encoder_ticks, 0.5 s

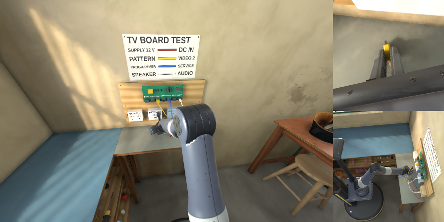R joints -9 39 85 48 17 -59, 664 150 800, 64 33 -70, 46 -89 0, 11. Torso joints 311. Base. Head -8 32. Camera 30 141 1358, 84 -12 -53, -14 -99 0
1941,2490,3015,2593,2241,1374,11,311,0,0,2048,1958,2412

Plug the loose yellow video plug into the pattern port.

1920,2459,3029,2396,2224,1556,0,311,0,0,2048,1958,2412
